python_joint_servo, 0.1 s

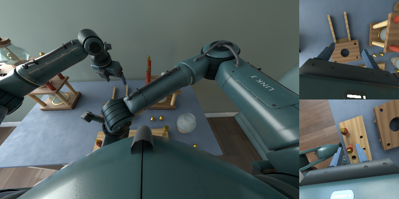R joints 91 -1 -102 117 73 -62 37, 240 135 132, 3 34 -94, 100 -7 0, 40. L joints 76 38 -68 101 72 -93 38, 515 148 203, 24 -9 -97, -34 -94 0, 84. Torso joints 329. Base. Head -3 50. Camera 106 -4 533, 64 -3 -77, -5 -100 0
right.servo_j([1.594, -0.021, -1.781, 2.050, 1.279, -1.087, 0.643])
right.gripper.move(0.040)
left.servo_j([1.319, 0.667, -1.178, 1.762, 1.252, -1.627, 0.659])
left.gripper.move(0.084)
torso.move(0.329)
base.move(0.000, 0.000, 0.000)
head.move(-0.051, 0.873)

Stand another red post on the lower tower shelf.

right.servo_j([1.542, -0.030, -1.849, 2.025, 1.200, -1.050, 0.654])
left.servo_j([1.317, 0.668, -1.179, 1.763, 1.250, -1.625, 0.659])
torso.move(0.330)
